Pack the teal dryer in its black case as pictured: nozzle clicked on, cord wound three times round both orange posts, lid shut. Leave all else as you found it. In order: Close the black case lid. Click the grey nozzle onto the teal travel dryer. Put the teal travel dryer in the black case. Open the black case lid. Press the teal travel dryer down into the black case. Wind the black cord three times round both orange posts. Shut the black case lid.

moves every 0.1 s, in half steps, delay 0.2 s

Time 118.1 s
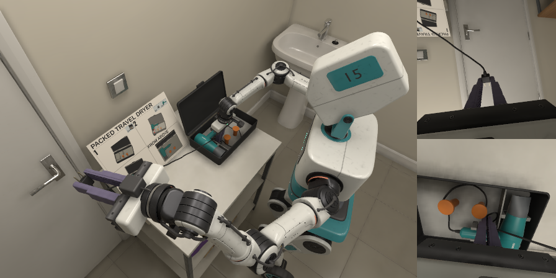C552 R518773467494600504437499422004e585694503 L436624324411524539459500409023e531675299

R537500543 L537476548500510500500
R537492545503498503500 L533478547500510500500
R533484550506496505500 L530478544500508500500
R530478547510490510500 L528480537500506500500
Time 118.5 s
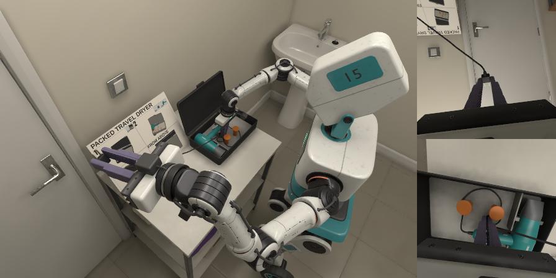C552 R525772474495600503439499421004e592693511 L443619333414524545454500411023e531672301

R528478543510486512500 L525482532500506500500
R527482539512482517500 L521484528499506501500
R524486536513478521500 L519484526499506501500
R521492530512474522500 L516488524500504500500
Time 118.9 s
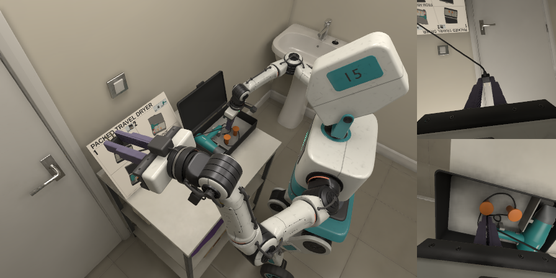C552 R531767485481598510450499414004e604690519 L449615341416524549449499414023e530670303

R518494525509472520500 L515490519500504500500
R516494521506470517500 L510492515
R513496515506468517500 L509492511500502500500
R512496514505468515500 L507494510
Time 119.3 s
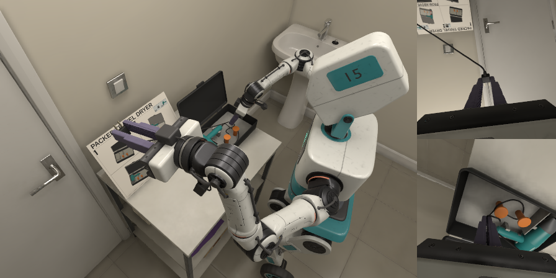C552 R535765490463592510470498405004e619691525 L452613346418524551447500415023e530669304

R512496514503468517500 L506494508
R512496514503468517500 L504496507499502501500
R512496511502466516500e567508508
R507492510500466514500e562504504 L501498501e504498496
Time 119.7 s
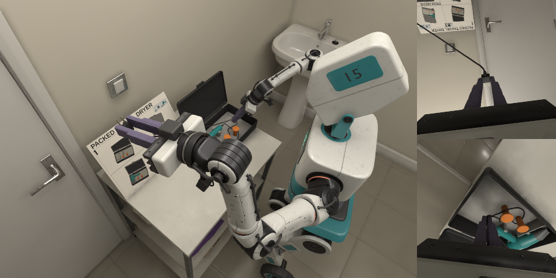C552 R537764492450587502495499400004e633694529 L453612347418524552446499416023e529668305

R506490508498466514500e557506501 L501498499
R506492505496466513500e550506500 L507500496
R506492503496466513500 L511506491
R504490501496466513500 L519510482
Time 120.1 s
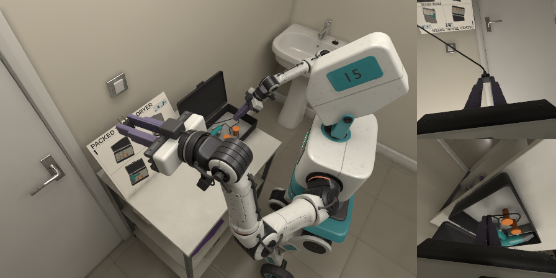C552 R539762494443581488518498402004e646695529 L454612347418524552446499416023e530668304

R503488503496464513500 L529516472
R504488504496464513500 L538518465
R506488503495466514500 L544520459
R506490503495466511500 L550524456
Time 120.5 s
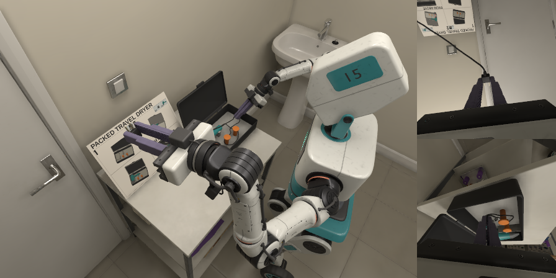C552 R540760494441574468546498411004e652697529 L461616340418524552446499416023e532672299

R506490503496464510500 L555524456
R504490501495462509500 L559524457
R503490500493462507500 L562522460500504497500
R501490499495462506500 L565520465
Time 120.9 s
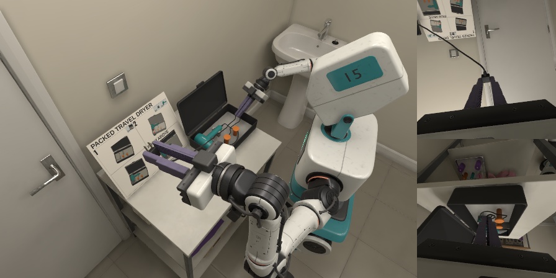C552 R541758494446569452565499424004e652699529 L472620332418524552446499416023e537678290

R501488499496462504500 L570516472500506500500e530516468
R501488501496464504500 L570512481500506500500e529512472
R503490503496464504500 L566508485499506499500
R504492504496464504500 L559504492499506499500
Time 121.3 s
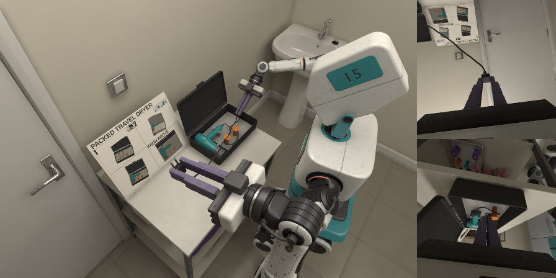C552 R541755494459564435584499446004e643700529 L487624326420524555444499417023e544683283

R506492503494466503500e443502496 L551502498500506500500
R503492500494474503500e452498496 L540500502
R501494501497482503500 L528498505500504500500
R501498501 L514498505
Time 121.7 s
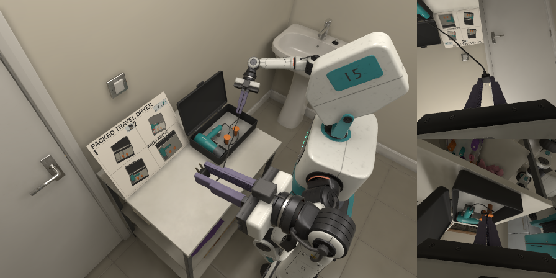C552 R542753495476560424595500469004e632701529 L499625325422524558441499420023e546683281

R500500500500498500500
R500500500 L500500500
hold
hold
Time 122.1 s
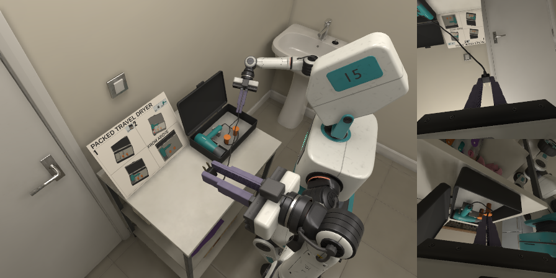C552 R542753495477560423596500472004e630702528 L500624325422524558440499420023e546683281

hold
hold
hold
R501502501
R502510504503498500500
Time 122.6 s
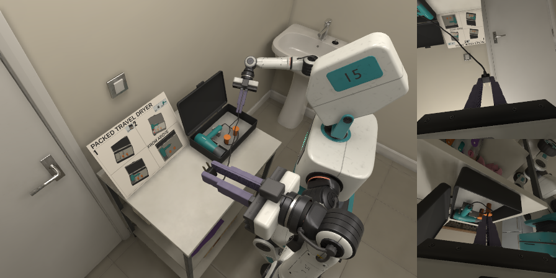C552 R542753495477560423596500472004e630701528 L500624325422524558440499420023e546683281

R502522507507498498500
R503538508511498497500
R506548508517498494500
R511548497524502492500
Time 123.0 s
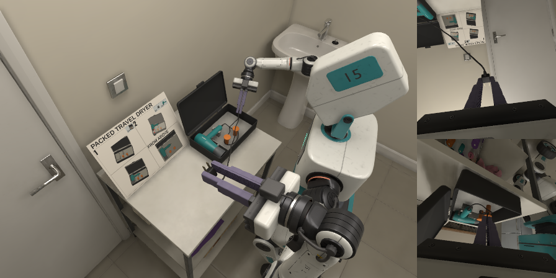C552 R543758496479564426596500473004e629702528 L500624325422524558440499420023e546683281

R518542487531506491500
R525534479531510491500
R527528474527516492500
R530520471521522492500e541480506
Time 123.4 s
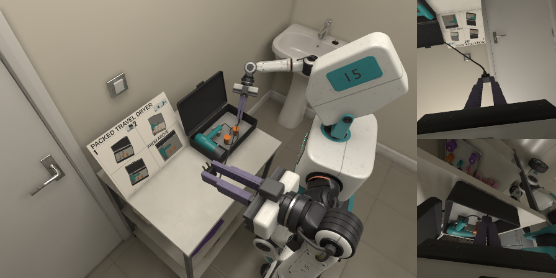C552 R546766494481577439596500470004e633700529 L500624325422524558440499420023e546683281

R531512466515528492500e541480500
R527504465511532494500
R519500465507534496500
R510498474503526497500
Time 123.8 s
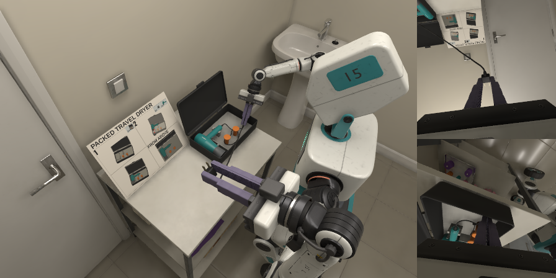C552 R553770486475586456587500451003e642697529 L500624325422524558440499420023e546683281

R506498481501518499500
hold
hold
R500500500
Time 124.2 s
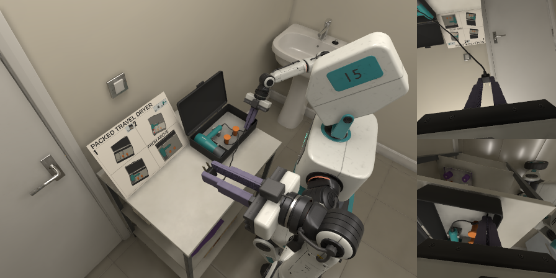C552 R554770482470587462579501439003e645696529 L500624325422524558440499420023e546683281

hold
hold
hold
hold
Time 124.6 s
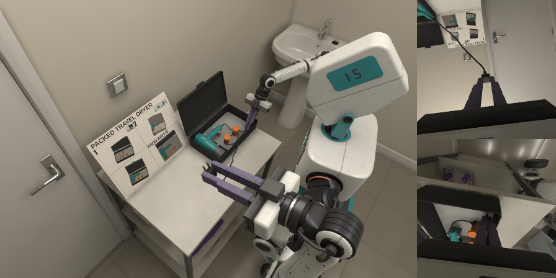C552 R554770482470587462579500439003e645696529 L500624325422524558440499420023e546683281

hold
hold
hold
hold
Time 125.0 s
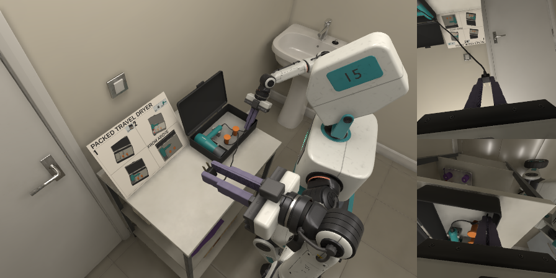C552 R554770482470587462579500439003e645696529 L500624325422524558440499420023e546683281

hold
hold
hold
hold
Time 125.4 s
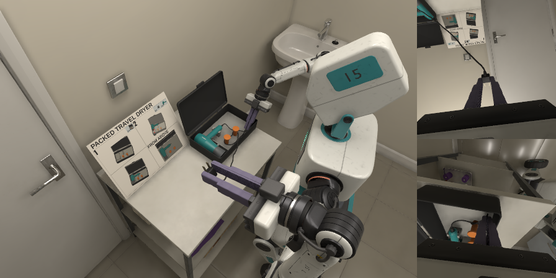C552 R554770482470587462579500439003e645696529 L500624325422524558440499420023e546683281

hold
R497498494500502500500 L490506499500500497500
R493498488 L476516497500498497500
R485496478500502500500 L462526494500498497500
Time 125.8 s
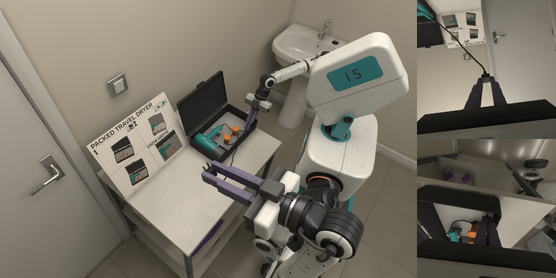C552 R554770482470587462579500439003e645696529 L500624325422524558440499420023e546683281

R478494471 L450534492500498497500
R475494468500502500500 L436542492498496496500
R473494467 L426550491497496497500
R472494466500502500500 L422554490497496497500
